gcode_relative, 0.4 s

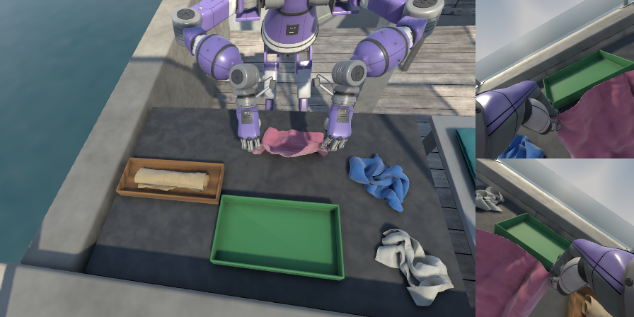R 649 -142 965, 4 7 -100, 100 0 4, 0, tips 16 45 122, 22 56 125, 4 54 124, -12 51 122. L 648 80 964, 5 -13 -99, -100 0 -5, 0, tips 13 -42 125, 22 -50 126, 4 -50 125, -13 -47 122. Base. Camera 1119 -97 1647, -52 -13 -85, -7 99 -11

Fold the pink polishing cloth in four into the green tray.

T1 G91 G1 X31.1 Y0.3 Z-28.3 A-0.2 B-2.0 C0.1 S0.0
T2 G91 G1 X31.2 Y0.2 Z-28.5 A-0.1 B-1.6 C-0.1 S0.0
